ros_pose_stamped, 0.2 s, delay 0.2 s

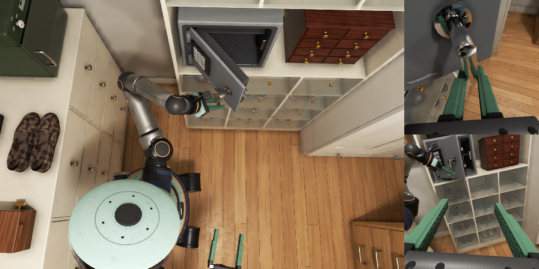R 325 -71 969, 16 98 -7, 95 -18 -26, 80. L 292 411 952, 69 29 -66, 37 -93 -2, 16. Camera 232 30 1937, -1 25 -97, 100 3 0
right_pose: {position: {x: 0.3250, y: -0.0714, z: 0.9685}, orientation: {x: -0.615, y: -0.395, z: -0.458, w: 0.506}}
right_gripper: {position: 0.0800}
left_pose: {position: {x: 0.2921, y: 0.4110, z: 0.9524}, orientation: {x: -0.896, y: -0.167, z: -0.402, w: 0.088}}
left_gripper: {position: 0.0164}

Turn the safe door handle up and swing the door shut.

right_pose: {position: {x: 0.3242, y: -0.0702, z: 0.9690}, orientation: {x: -0.615, y: -0.396, z: -0.458, w: 0.505}}
left_pose: {position: {x: 0.2699, y: 0.4383, z: 0.9609}, orientation: {x: -0.909, y: -0.110, z: -0.342, w: 0.212}}
left_gripper: {position: 0.0000}
